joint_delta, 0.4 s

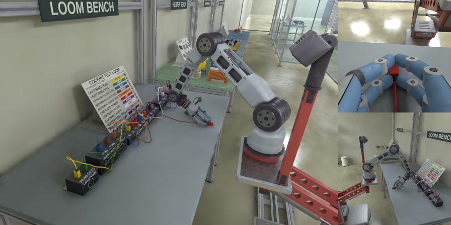R joints 23 49 104 -25 79 -103, 584 -242 28, -81 -10 -58, -12 99 0, 0, tips 18 -6 147, 18 7 147, -18 10 147, -18 -10 147. Torso joints 415. Base. Camera 420 1015 679, 28 -86 -44, -94 -33 4

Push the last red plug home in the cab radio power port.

R500491501503509494500t500513494i500482491m500483492r500519491 B500500500
